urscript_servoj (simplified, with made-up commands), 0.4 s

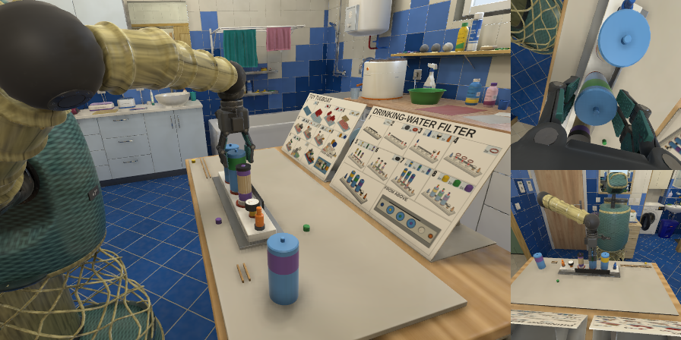R joints 126 30 70 108 -61 -81 -37, 652 -19 154, 1 0 -100, 96 29 1, 65. Torso joints 473. Base. Camera 671 -818 431, 4 93 -37, 100 -6 -5
servoj([2.1945, 0.5321, 1.2196, 1.8846, -1.0698, -1.4098, -0.6462])
rq_move(107)
set_torso([0.473])
set_base([0.000, 0.000, 0.0000])

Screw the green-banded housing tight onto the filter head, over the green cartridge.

servoj([2.1515, 0.5452, 1.2713, 1.8846, -1.0989, -1.4451, -1.0472])
set_base([0.000, 0.000, -0.0001])
